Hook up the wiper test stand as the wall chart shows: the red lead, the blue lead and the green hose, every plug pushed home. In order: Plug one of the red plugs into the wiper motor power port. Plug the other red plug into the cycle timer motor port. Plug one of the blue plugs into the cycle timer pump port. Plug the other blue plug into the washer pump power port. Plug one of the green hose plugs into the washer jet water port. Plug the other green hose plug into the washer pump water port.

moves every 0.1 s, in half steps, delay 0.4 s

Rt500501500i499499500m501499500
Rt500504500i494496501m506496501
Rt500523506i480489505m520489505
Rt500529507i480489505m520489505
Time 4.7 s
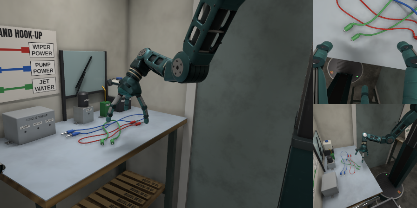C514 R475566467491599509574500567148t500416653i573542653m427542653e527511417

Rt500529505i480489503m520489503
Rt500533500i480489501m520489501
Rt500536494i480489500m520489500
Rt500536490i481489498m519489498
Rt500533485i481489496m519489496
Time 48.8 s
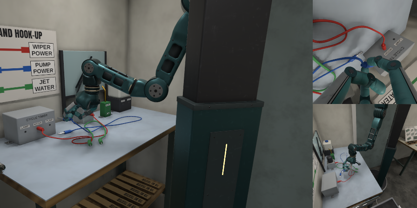C514 R415574470434575511426433512022t500529604i512507650m488507650e503536462

R488504501
R496500502500502500500
hold
hold
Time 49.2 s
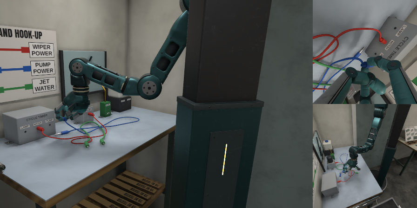C514 R410574468443576531433435536022t500529604i512507650m488507650e496533459

hold
R496518498
R492536496
R484542497
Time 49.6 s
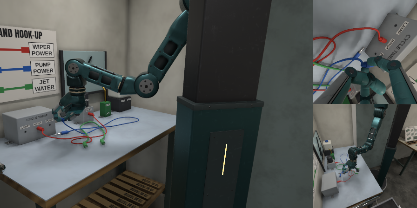C514 R409574468445576533435435539022t500529604i512507650m488507650e494532459

R480536501500498500500
R480522505
R484508507
R488500507
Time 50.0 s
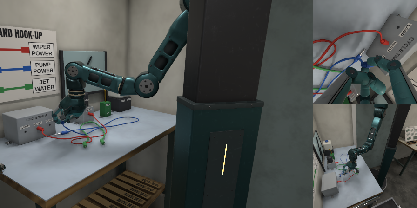C514 R408578468445576533435435539022t500529605i512507650m488507650e494532458

R490500505
R490500505
R490500505
hold
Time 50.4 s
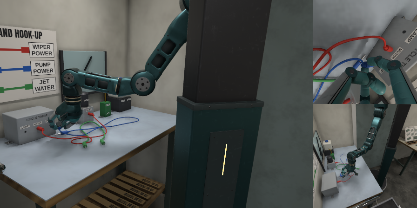C514 R404583469444576533434435539022t500529604i512507650m488507650e490530459

R498500502
hold
hold
hold
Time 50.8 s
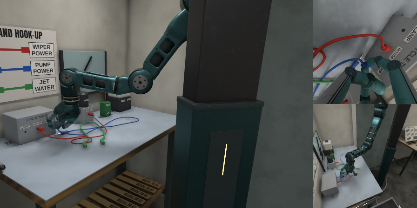C514 R402583470444576533434435539022t500529604i512507650m488507650e488528459

hold
R494500504
R488498505
R486498507
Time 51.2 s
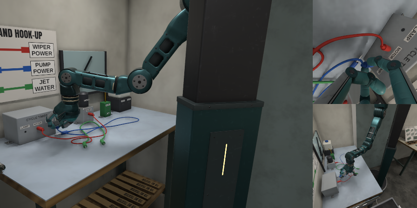C514 R401583470444576533434435539022t500529604i512507650m488507650e488528459

R483498509
R479498511
R479498511
R479496511
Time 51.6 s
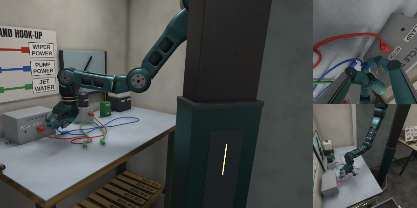C514 R400583471445576533434436539022t500529604i512507650m488507650e487528460

R475496513
R471496514t500500499
R469498516
Rt500500501
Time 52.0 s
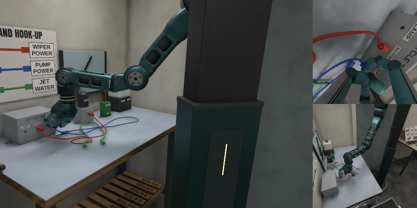C514 R398583472445577533434436539021t500529605i512507650m488507650e484526460

hold
Rt500500502
Rt500500502
hold
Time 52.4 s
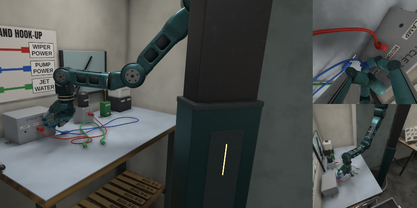C514 R396583473445577532433436539021t500529604i512507650m488507650e481524461

R492498506500500502500
R498498502500500500500
R498500502
R498500502
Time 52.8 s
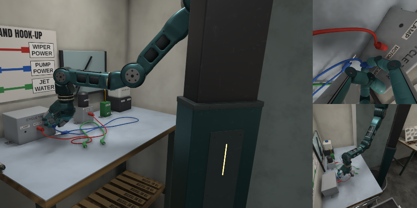C514 R396583473445577533433436539021t500529606i512507650m488507650e481523461

hold
hold
Rt500500499i508505499m492505499
hold
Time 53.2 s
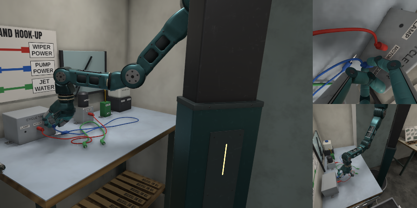C514 R396583473445577532433436539022t500529607i512507650m488507650e482524461

Ri508505498m492505498
Rt500500501i508505500m492505500
Ri502501503m498501503
Rt500500498i499499503m501499503
Ri497498503m504498503
